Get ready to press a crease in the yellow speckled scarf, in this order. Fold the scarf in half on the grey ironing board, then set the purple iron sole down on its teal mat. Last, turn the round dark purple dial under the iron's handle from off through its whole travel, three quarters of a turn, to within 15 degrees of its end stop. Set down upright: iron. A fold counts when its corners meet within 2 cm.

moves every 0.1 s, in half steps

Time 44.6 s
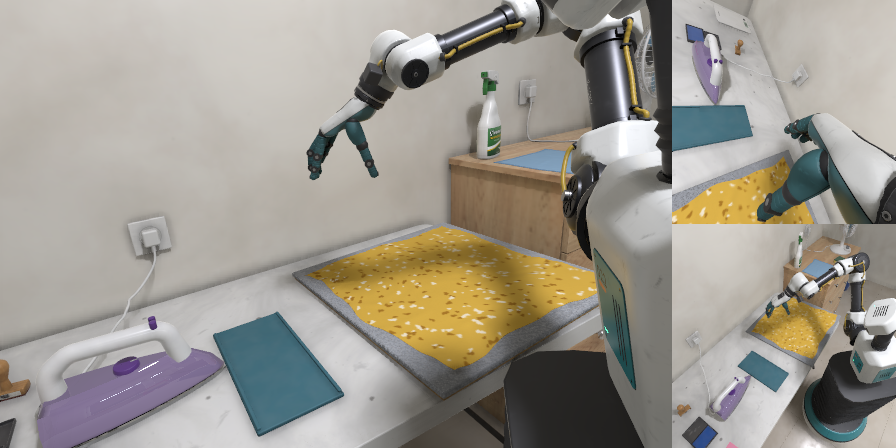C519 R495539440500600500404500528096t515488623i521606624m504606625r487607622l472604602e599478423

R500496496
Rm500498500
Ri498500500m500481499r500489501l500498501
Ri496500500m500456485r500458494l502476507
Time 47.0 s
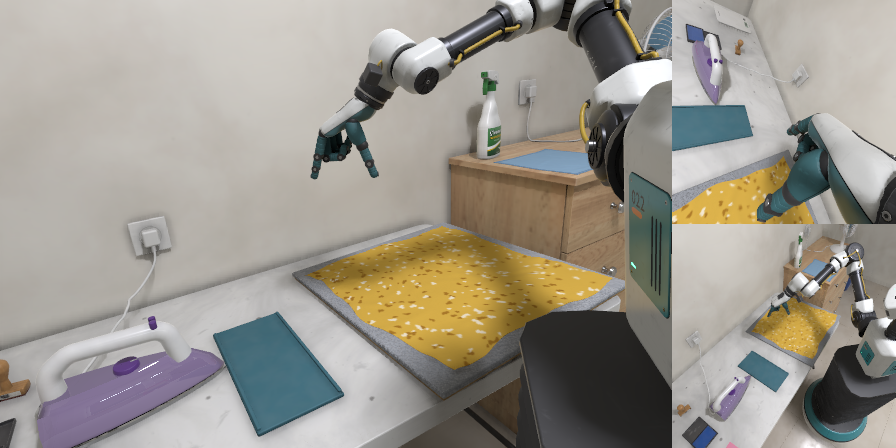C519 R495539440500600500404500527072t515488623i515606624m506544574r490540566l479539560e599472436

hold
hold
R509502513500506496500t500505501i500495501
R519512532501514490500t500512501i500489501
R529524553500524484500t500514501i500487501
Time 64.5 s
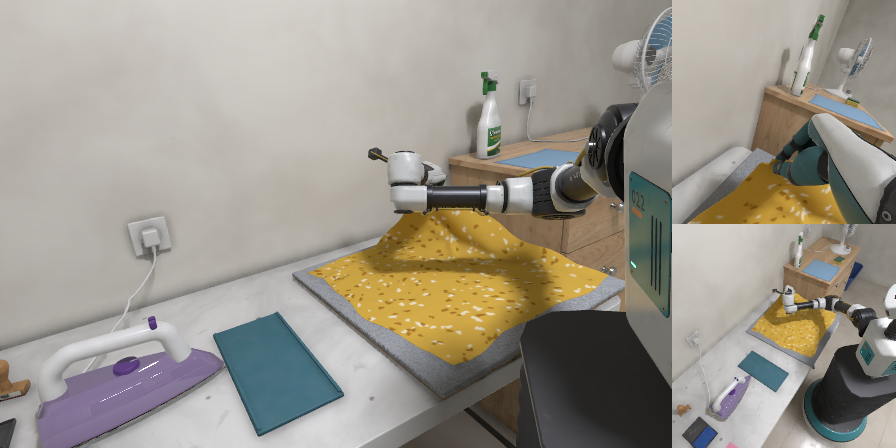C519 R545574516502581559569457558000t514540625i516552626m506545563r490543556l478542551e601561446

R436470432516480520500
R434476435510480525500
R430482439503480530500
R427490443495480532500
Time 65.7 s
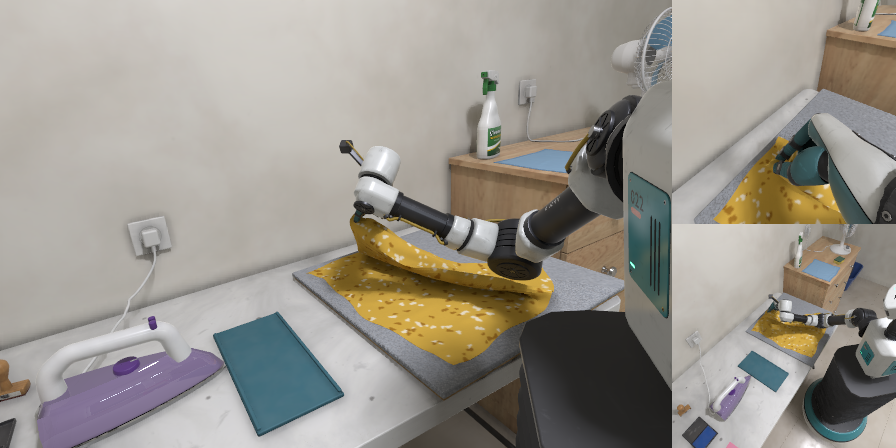C519 R501580493448580531559507581000t514540625i516552626m506545563r490543556l478542551e576582431

R453530491483494504500
R465522493488494503500
R473516491490494501500
R484506494494496501500
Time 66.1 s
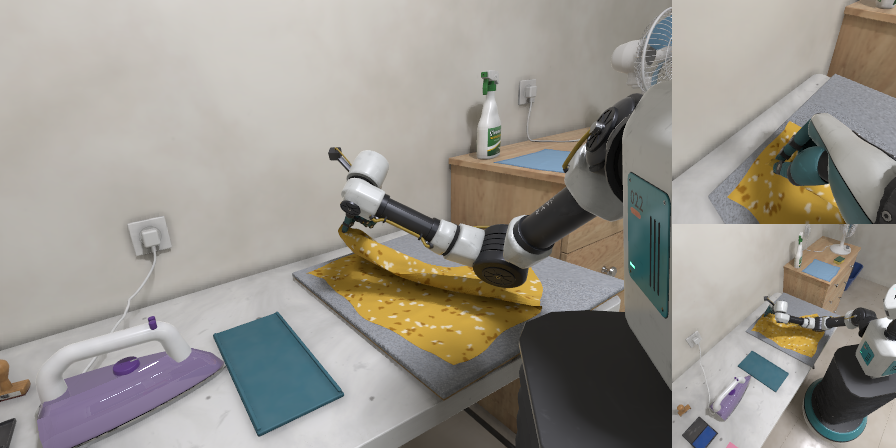C519 R494585491447582522556515582000t514540625i516552626m506545563r490543556l478542551e568583428

R492500495
hold
hold
R502496498
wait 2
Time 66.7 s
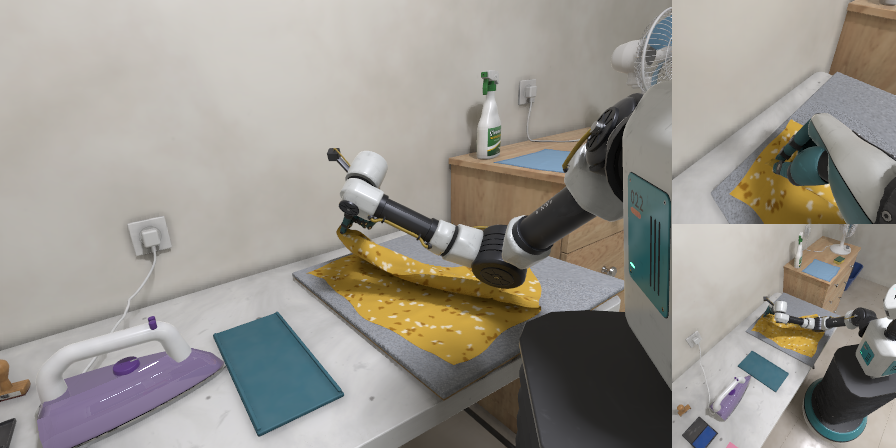C519 R494585491446581521555515582000t514540625i516552626m506545563r490543556l478542551e568584427

R502496500
hold
hold
hold
R507484507506502499500
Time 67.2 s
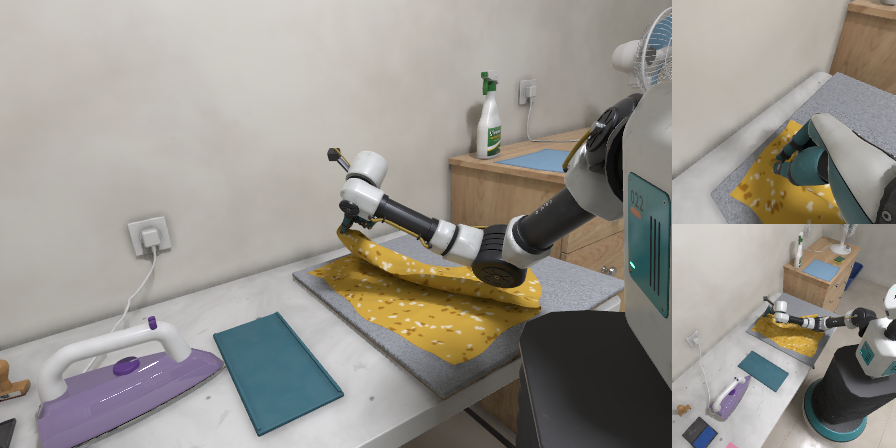C519 R494585491446581521555515582000t514540625i516552626m506545563r490543556l478542551e568583427

R516468518513504495500
R527452529519508492500
R539446536523510490500
R548448541523512486500
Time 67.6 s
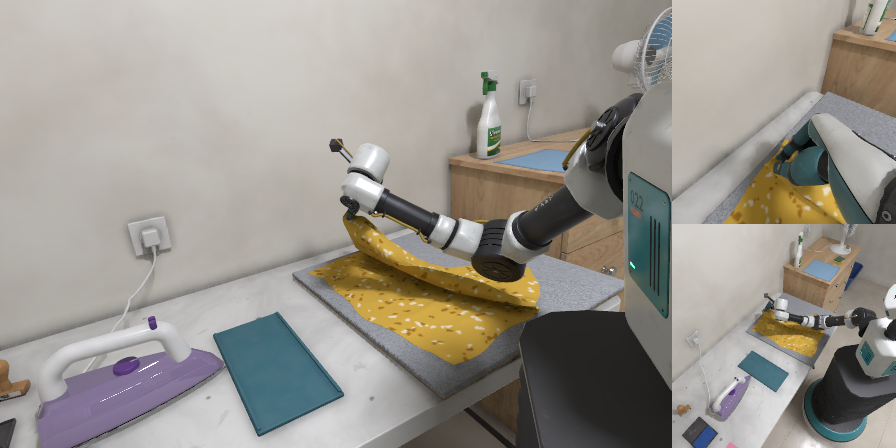C519 R498579497451581532559504580000t514540625i516552626m506545563r490543556l478542551e568582430

R556454546522514484500
R562464548520516482500
R567474551516518479500
R569486551512518479500
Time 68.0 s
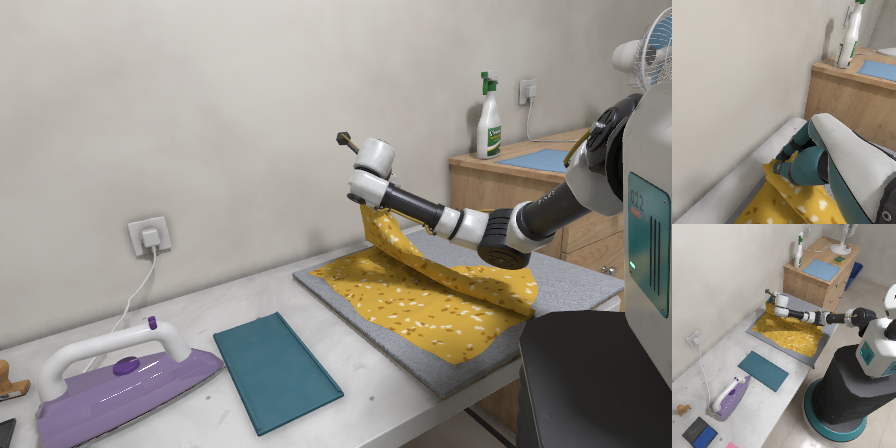C519 R512572509466581548567485573000t514540625i516552626m506545563r490543556l478542551e573578434

R567496553508518479500
R564508548504516480500
R556516544502516482500
R551520535499514486500
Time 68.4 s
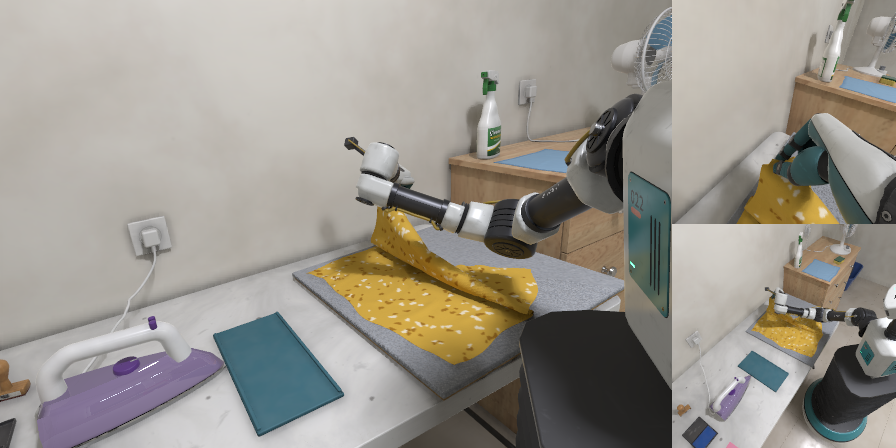C519 R524574519482583553572474565000t514540625i516552626m506545563r490543556l478542551e577574438

R543518528499512488500
R534514521499508490500
R527510517499506492500
R515504508
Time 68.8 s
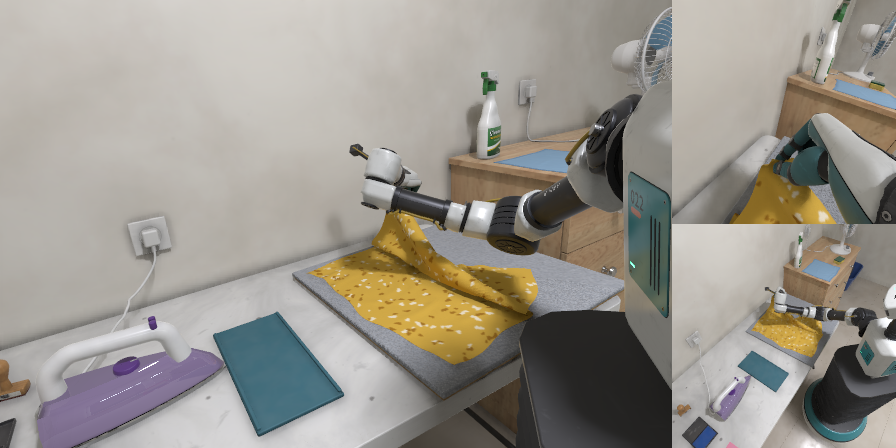C519 R530577523490584553573471561000t514540625i516552626m506545563r490543556l478542551e579573439

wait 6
R500496496
hold
hold
R500494498
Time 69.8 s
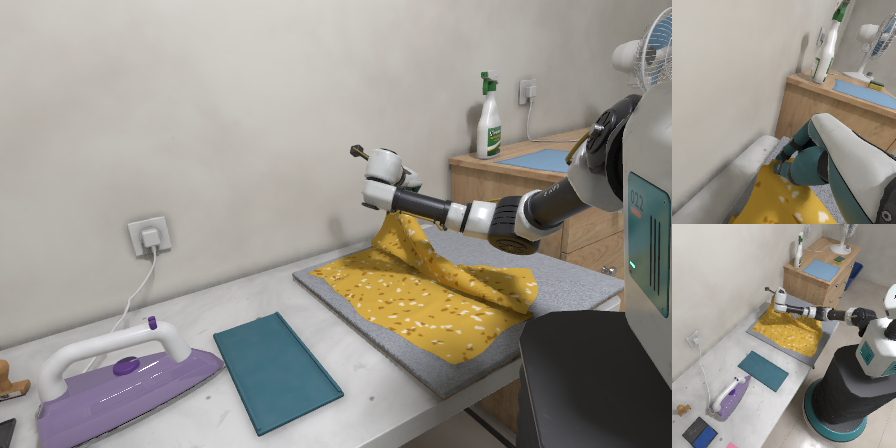C519 R530578523490584553573470561000t514540625i516552626m506545563r490543556l478542551e579573439

hold
hold
hold
R487502489500498502500
R472508481500496504500
